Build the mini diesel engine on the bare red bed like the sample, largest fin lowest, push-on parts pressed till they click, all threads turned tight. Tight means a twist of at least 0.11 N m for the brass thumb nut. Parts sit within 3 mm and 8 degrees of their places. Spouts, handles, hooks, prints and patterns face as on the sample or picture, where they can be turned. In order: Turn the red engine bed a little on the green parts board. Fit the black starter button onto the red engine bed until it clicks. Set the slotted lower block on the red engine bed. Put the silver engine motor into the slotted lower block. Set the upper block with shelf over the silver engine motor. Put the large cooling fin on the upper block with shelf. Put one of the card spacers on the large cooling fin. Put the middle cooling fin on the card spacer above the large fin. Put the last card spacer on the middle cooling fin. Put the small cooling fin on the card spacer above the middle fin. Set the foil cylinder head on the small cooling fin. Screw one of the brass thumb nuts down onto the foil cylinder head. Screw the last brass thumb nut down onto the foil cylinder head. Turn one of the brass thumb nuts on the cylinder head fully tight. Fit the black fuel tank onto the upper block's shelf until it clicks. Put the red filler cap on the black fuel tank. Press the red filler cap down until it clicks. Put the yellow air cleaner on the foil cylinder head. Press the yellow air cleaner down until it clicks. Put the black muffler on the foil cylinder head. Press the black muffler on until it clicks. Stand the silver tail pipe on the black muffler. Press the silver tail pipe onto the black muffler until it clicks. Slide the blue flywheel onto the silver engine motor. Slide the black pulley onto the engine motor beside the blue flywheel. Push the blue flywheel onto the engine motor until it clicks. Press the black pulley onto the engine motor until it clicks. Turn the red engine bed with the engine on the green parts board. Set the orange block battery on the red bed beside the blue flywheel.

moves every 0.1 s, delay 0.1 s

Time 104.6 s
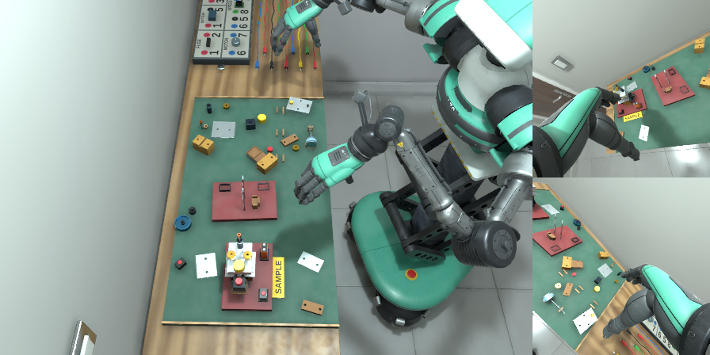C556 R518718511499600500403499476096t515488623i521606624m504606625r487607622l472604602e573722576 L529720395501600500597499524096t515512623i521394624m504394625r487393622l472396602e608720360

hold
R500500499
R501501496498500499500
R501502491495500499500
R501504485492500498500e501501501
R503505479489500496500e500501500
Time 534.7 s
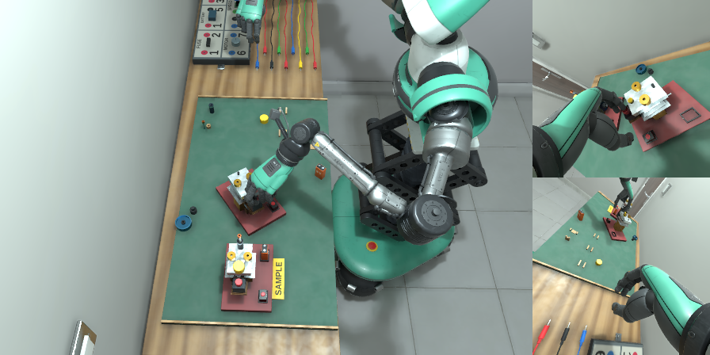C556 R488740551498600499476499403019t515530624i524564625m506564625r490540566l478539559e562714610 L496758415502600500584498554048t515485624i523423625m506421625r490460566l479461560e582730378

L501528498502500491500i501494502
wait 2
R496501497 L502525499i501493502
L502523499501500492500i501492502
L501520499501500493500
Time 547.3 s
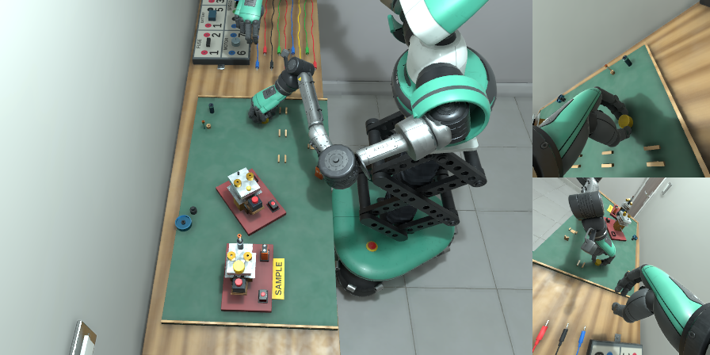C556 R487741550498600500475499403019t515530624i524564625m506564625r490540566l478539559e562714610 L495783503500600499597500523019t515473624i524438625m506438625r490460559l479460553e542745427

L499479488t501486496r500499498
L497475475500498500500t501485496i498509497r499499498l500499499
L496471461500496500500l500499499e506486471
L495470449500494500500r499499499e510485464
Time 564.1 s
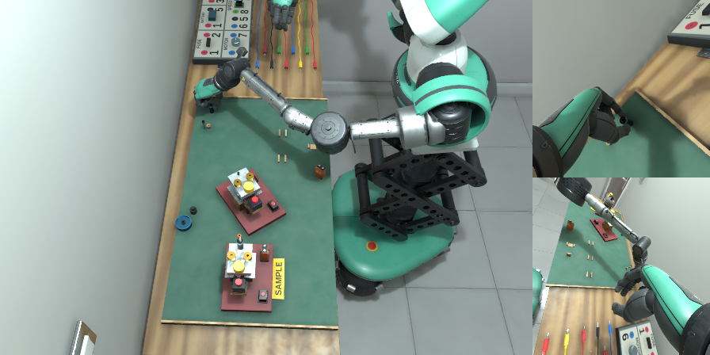C556 R511728550498600499448499415019t515530624i524564625m506564625r490540566l478539559e581712622 L452781513501600499596499471004t515467625i515440626m506456574r490460566l478461560e538738448

Lt500499499i500502499
Lt500494498i501507498m500500499r500500499l500500499
Lt501488496i502512496m500500497r500500497l501500497
Lt501485495i502514495
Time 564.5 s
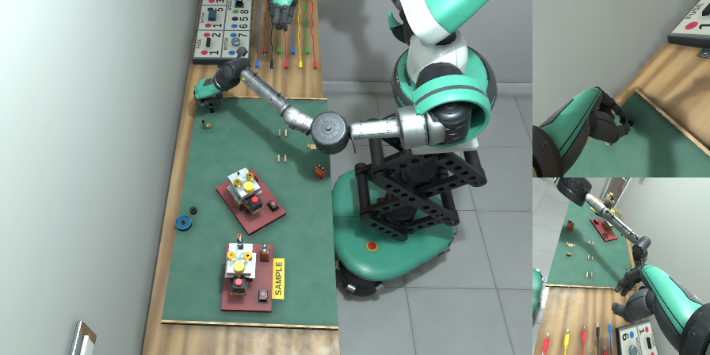C556 R511728550499600499448499415019t515530624i524564625m506564625r490540566l478539559e581712622 L452781513501600499596499471003t515466624i516442626m506456573r490460565l479461559e538738448

Lm500500497r500500497l501499497
Lt501485495i502514495m500500497r500500497l501499497
Lm500500497r500500497
Lm500500497r500500497l500500498
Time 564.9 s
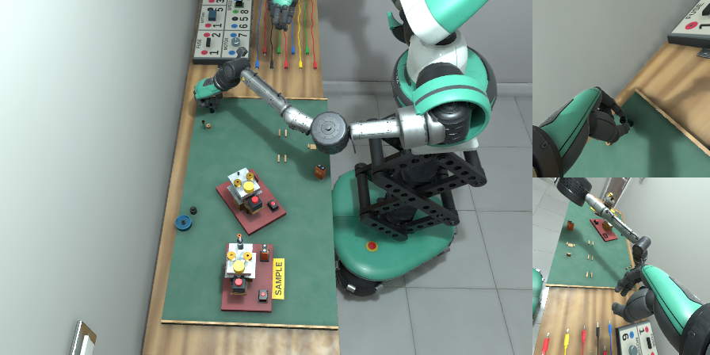C556 R511728550498600499448499415019t515530624i524564625m506564625r490540566l478539559e581712622 L452781513501600499596499471002t515465624i516442625m506456569r490460561l479460555e538738448

Lm500500497r500500497l500500498
L500498500
L500494500m500500497r500499497l500499498
L501488499
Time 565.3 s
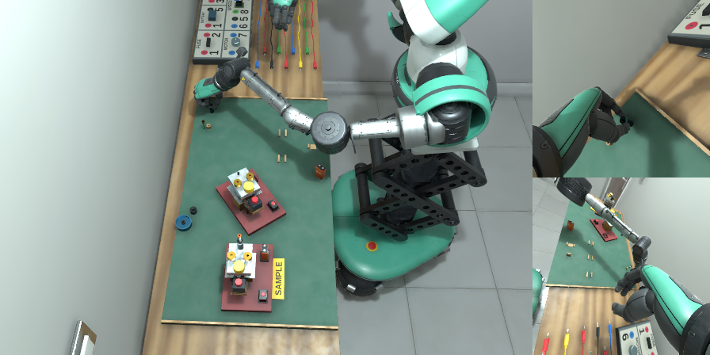C556 R511728550499600499448499415019t515530624i524564625m506564625r490540566l478539559e581712622 L452780513501600499596499471002t515465624i516442626m506456566r491460558l479460553e538737448

L503481492m500500497e498492488
L506477483500499500500m500499498r499499499l500499499e498491478
L510474468500497500500
L514473456500496500500
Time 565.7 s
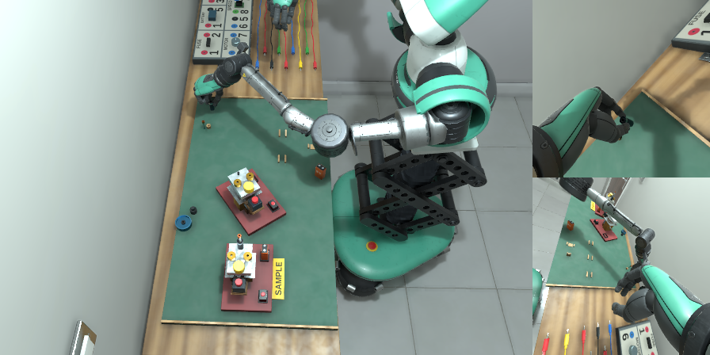C556 R511728550499600499448499415019t515530624i524564625m506564625r490540566l478539559e581712622 L454771506500600500596500473002t515465624i516442626m507455563r490459557l478459551e537734440

L516473446500494500500m500500499r500498499
L518474443500493499500
L519474441500492499500
L519475441500492499500e518492453
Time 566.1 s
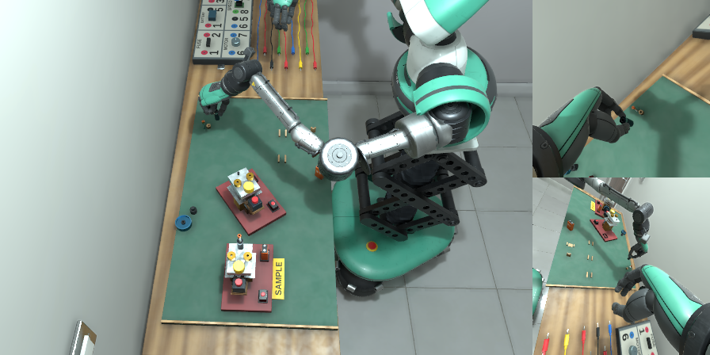C556 R511728550499600499448499415019t515530624i524564625m506564625r490540566l478539559e581712622 L461760484500600500598500482002t515465624i516442626m507455563r490457556l478459551e542734419

L518476440500492499500
L518476440500492499500
L519477440500492499500
L519478440500492499500
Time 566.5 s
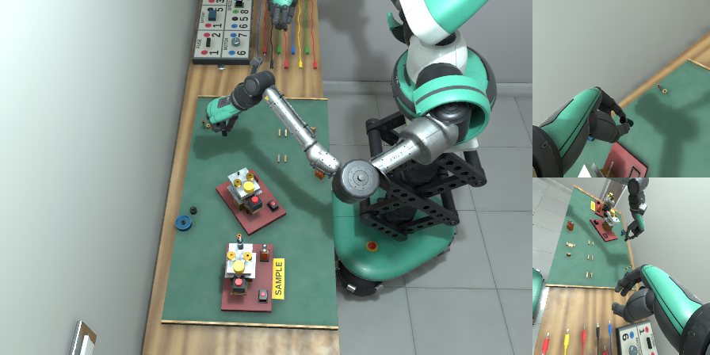C556 R511728550499600499448499415019t515530624i524564625m506564625r490540566l478539559e581712622 L469751460500600500600500493002t515465624i516442626m507455563r490457556l478459551e551731402

L519479440500492499500
L518481442499493499500e529490469
L516487449499495499500
L512494460
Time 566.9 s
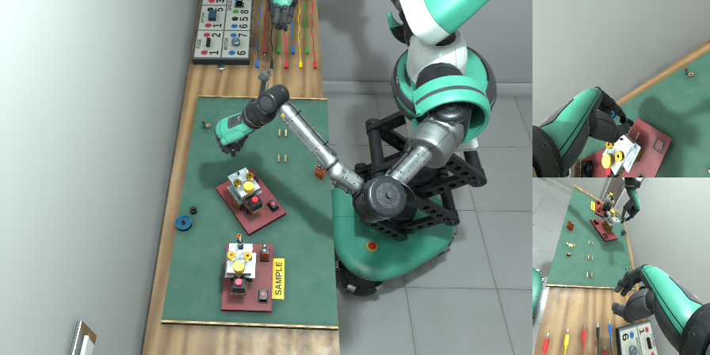C556 R511728550499600499448499415019t515530624i524564625m506564625r490540566l478539559e581712622 L476743436500600500600500503002t515465624i516442626m507455563r490457556l478459551e563728390

L507503476
L503509489
L501509498
hold
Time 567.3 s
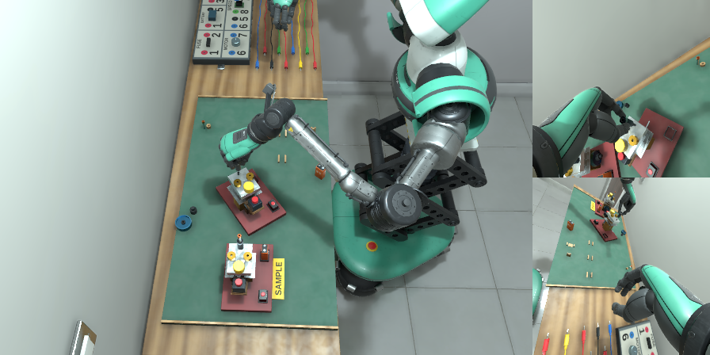C556 R511728550498600499448499415019t515530624i524564625m506564625r490540566l478539559e581712622 L478746430501600500600499503002t515465624i516442626m507455563r490457556l478459551e567728386

hold
L501499500
hold
hold
hold
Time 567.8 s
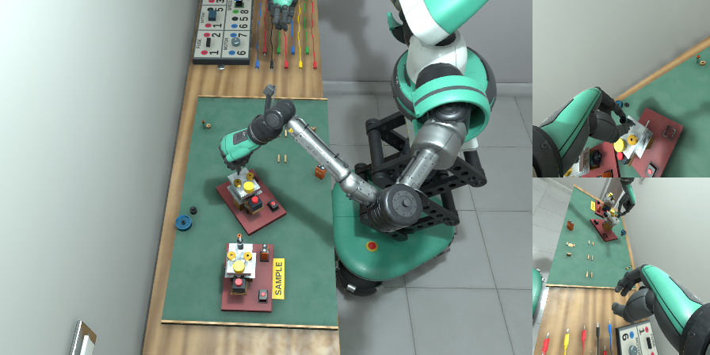C556 R511728550498600499448499415019t515530624i524564625m506564625r490540566l478539559e581712622 L478746430501600500600499503002t515465624i516442626m507455563r490457556l478459551e568728386

L500501500
L500503500501499500500
L500505499
L500505499501499501500
L500505500
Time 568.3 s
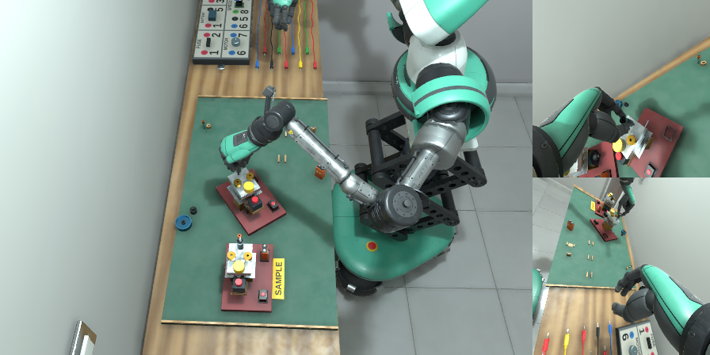C556 R511728550498600499448499415019t515530624i524564625m506564625r490540566l478539559e581712622 L478747430501600501600499505002t515465624i516442626m507455563r490457556l478459551e568729386

L500505500
L500505500
L501506500
L501505500
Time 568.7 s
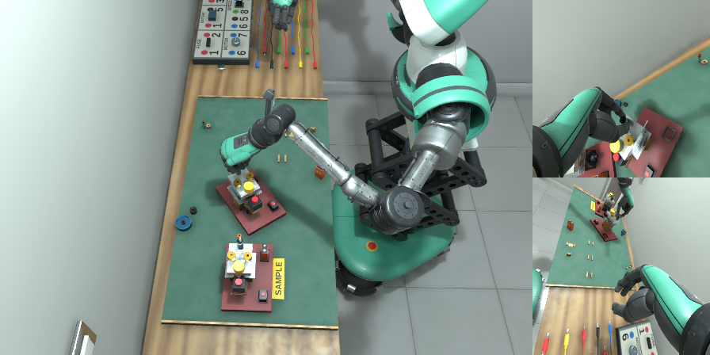C556 R511728550498600499448499415019t515530624i524564625m506564625r490540566l478539559e581712622 L478750430500600501600500505002t515465624i516442626m507455563r490457556l478459551e569730385

hold
hold
hold
L500499500t501493498i501507498
Lt500499500i500501500
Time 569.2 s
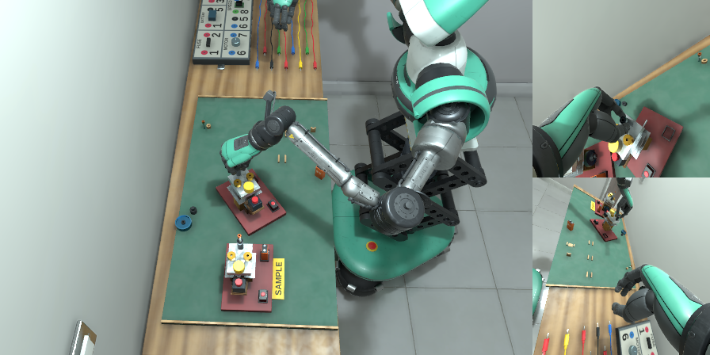C556 R511728550498600499448499415019t515530624i524564625m506564625r490540566l478539559e581712622 L478750430500600501600500505002t515465624i516441626m507455563r490457556l478459551e569730385

Lt500501500i500499500
Lt500502500i500499500
Lt500502500i500498500
Lt500502500i500497500
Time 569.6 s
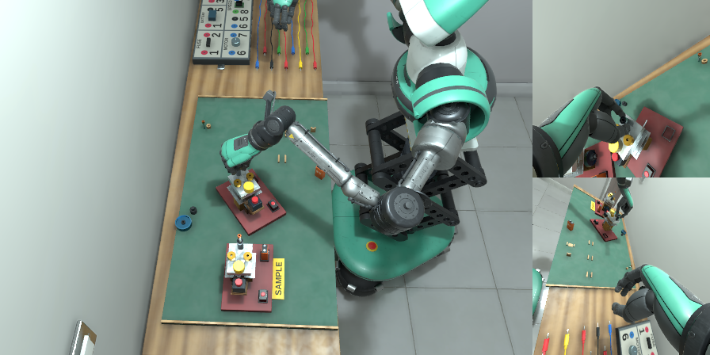C556 R511728550498600499448499415019t515530624i524564625m506564625r490540566l478539559e581712622 L478750430500600501600500505006t515468624i516439626m507455562r490457556l478459551e569730385

Lt500505500i499494500m500501504r500502504l500500502
Lt500504500r500501503l500501503
Li500497500m500501508r500502507l501502506
Lm500500505r500500504
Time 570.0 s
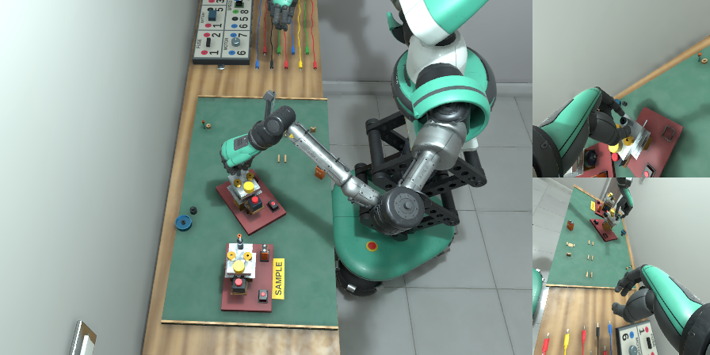C556 R511728550498600499448499415019t515530624i524564625m506564625r490540566l478539559e581712622 L478750430500600501600500505012t515472624i515434626m507456567r490458560l478460554e569730385

Lr500500504l500500503
Lm500500502r500500502l500500502
Lm500500502r500500502l500500502
hold
Lm499500502r500501501
Lr500501501
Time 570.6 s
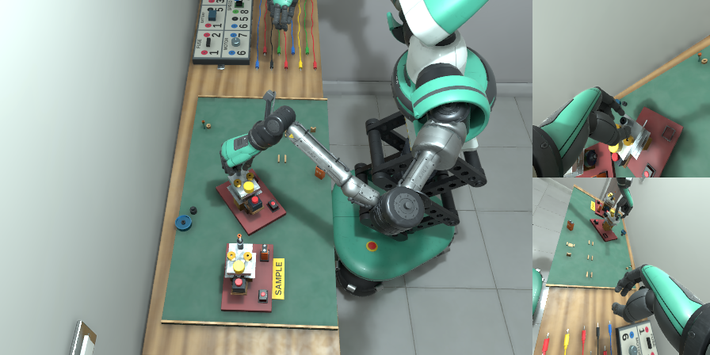C556 R511728550498600499448499415019t515530624i524564625m506564625r490540566l478539559e581712622 L478750430500600501600500505012t515472624i516434626m506457574r490460565l478461559e569730385

Lm500500502l500501501
hold
Lm500500501r500500501
L500496500
L500489500
L501484500
L501484500
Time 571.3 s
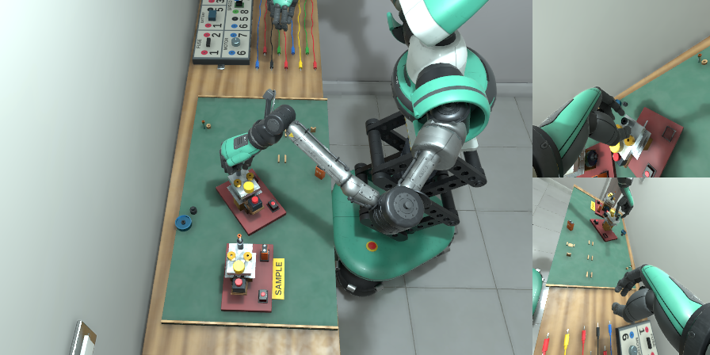C556 R511728550498600499448499415019t515530624i524564625m506564625r490540566l478539559e581712622 L478748430500600501600500505012t515472624i516434626m506457574r490460566l478461560e568729386

hold
L500501500
L500506500
hold
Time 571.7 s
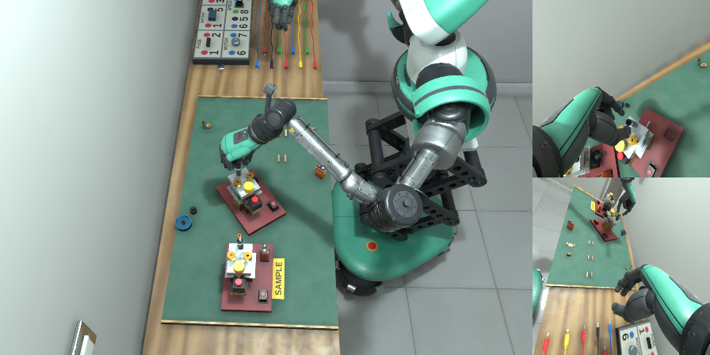C556 R511728550498600499448499415019t515530624i524564625m506564625r490540566l478539559e581712622 L478746430500600501600500505012t515472624i516434626m506457574r490460566l478461560e568729386

hold
hold
hold
L500500500t515494500i499493500m500500502r500500501
Lt538477492i501461496m498488533r500502514l501501504
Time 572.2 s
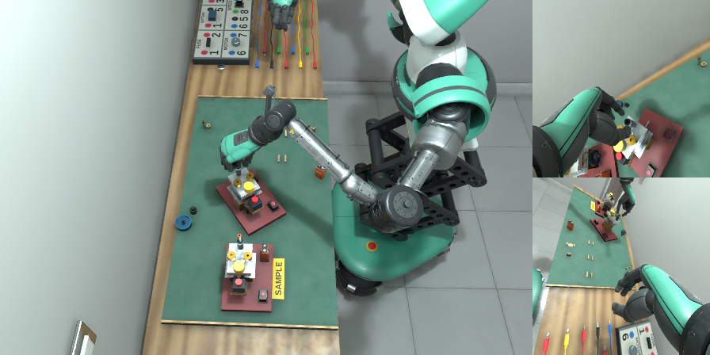C556 R511728550498600499448499415019t515530624i524564625m506564625r490540566l478539559e581712622 L478746430500600501600500505012t518471625i515432626m506457575r490460566l478461560e568729386

Lt549458477i505438484m497445551r496477546l497492529
Lt536445462i509441477m495401529r492426548l487456544
Lt504443456i508464479m500404494r492396513l479423524
Lt490464471i507485488m502443476r496419485l484426496
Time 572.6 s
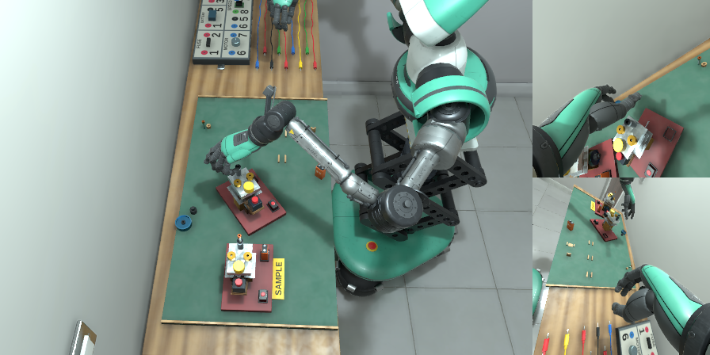C556 R511728550498600499448499415019t515530624i524564625m506564625r490540566l478539559e581712622 L478746430500600501600500505034t571414587i523365606m502366618r483393620l464422606e568729386

Lt490485488i504493493l494457481
Lt493496499i502495494m501495495r500491491l501490492
L500500500t497498500l501496495
L496504499500496503500t496499500m500499499
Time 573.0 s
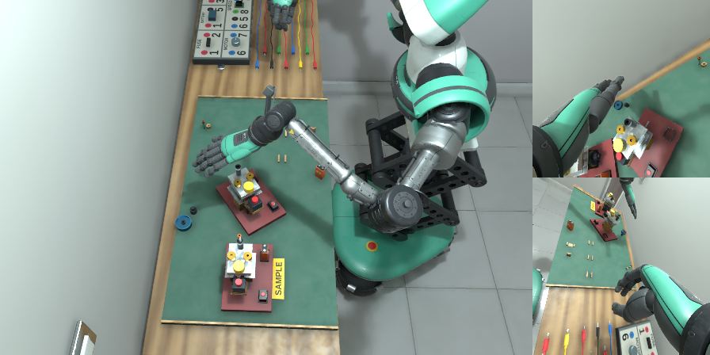C556 R511728550498600499448499415019t515530624i524564625m506564625r490540566l478539559e581712622 L478746430500600501600500505031t558398575i527358598m504347602r482356598l460380588e568729386

L492508497499491507500t497499500
L490512496498485511500t499499500
L490513496497481514500t499499499
L490514496495479515500t499499499
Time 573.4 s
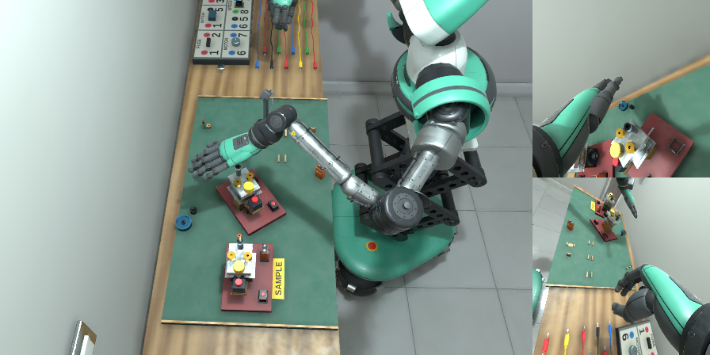C556 R511728550498600499448499415019t515530624i524564625m506564625r490540566l478539559e581712622 L474751428487599497596514523030t556397575i526357597m504347602r482355597l460378585e569731385

L489513497494479515500
L489515498493479515500e489509510
L490516499492479514500
L491518499492481512500
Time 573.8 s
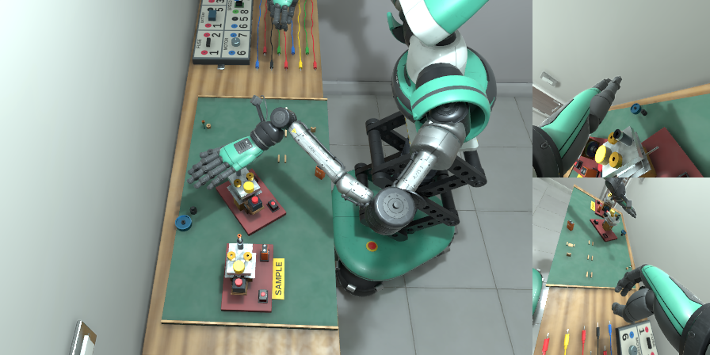C556 R511728550498600499448499415019t515530624i524564625m506564625r490540566l478539559e581712622 L469756426469593481580536548029t555396574i526357597m504347602r482355597l460378585e565735389

L492521499493485510500
L495520499496492506500
L498517500498497502500
L500509499
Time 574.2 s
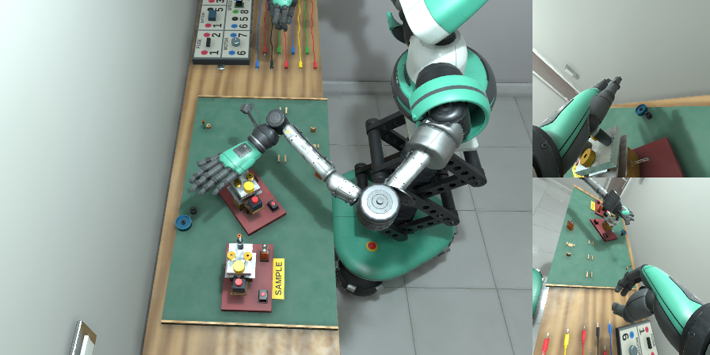C556 R511728550499600499448499415019t515530624i524564625m506564625r490540566l478539559e581712622 L466764426464589470569547556029t555396574i526357597m504347602r482355597l460378585e562740393

hold
L500500500
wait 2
L501501500
L501503500
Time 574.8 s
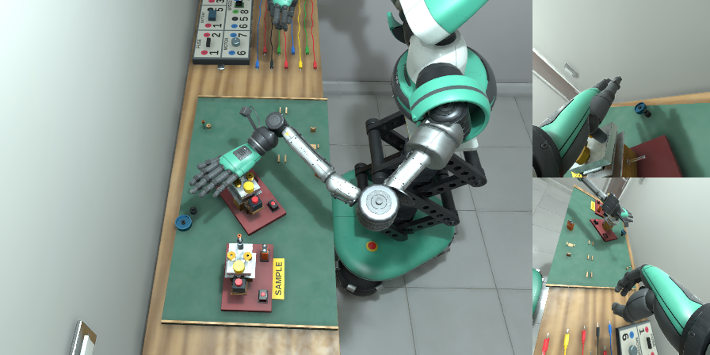C556 R511728550498600499448499415019t515530624i524564625m506564625r490540566l478539559e581712622 L466765426465589470569546555029t555396574i526357597m504347602r482355597l460378585e562740394

L501505500
L500505500
L500506500
L500506500
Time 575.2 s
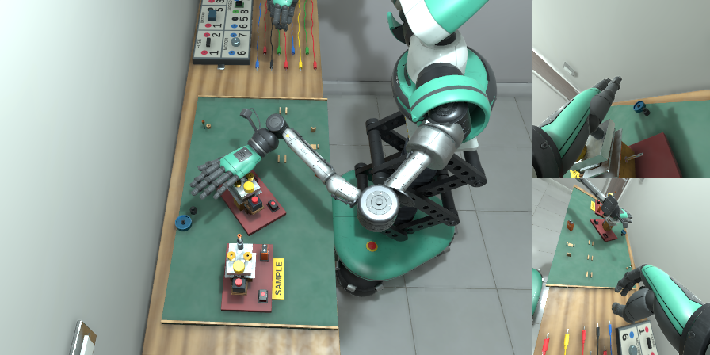C556 R511728550498600499448499415019t515530624i524564625m506564625r490540566l478539559e581712622 L467768426465589470569546556029t555396574i526357597m504347602r482355597l460378585e562741394

L500506500
L500505500
L500499500
L500499500
